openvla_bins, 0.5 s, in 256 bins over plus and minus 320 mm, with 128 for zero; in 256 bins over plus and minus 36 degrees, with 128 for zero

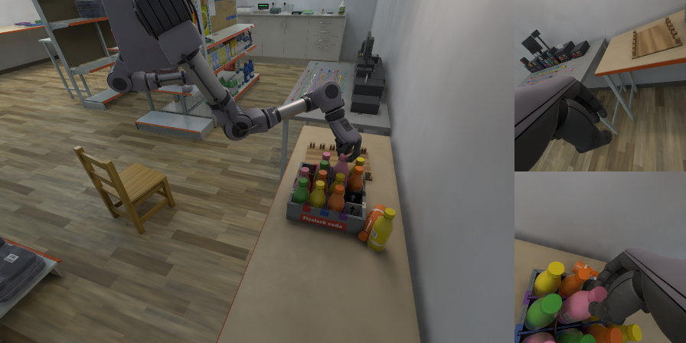R 309 -56 869, 0 79 61, 66 46 -60, 21, tips 15 29 124, 22 64 125, 5 65 125, -12 43 55, -28 40 51. L -162 -323 1268, 10 83 55, -94 26 -21, 20, tips 15 -29 124, 22 -64 125, 5 -65 125, -11 -41 66, -27 -38 60. Base. Camera 1496, -2 -78 -62

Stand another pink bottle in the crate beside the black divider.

128 140 138 128 128 128 16 128 128 128 128 128 128 128 128 128 128 128 128 128 128 128 128 128 128 128 128 128 55 128 128 128 128 128 128 128 128 128 128 128 128 128 128 128 128 128 128
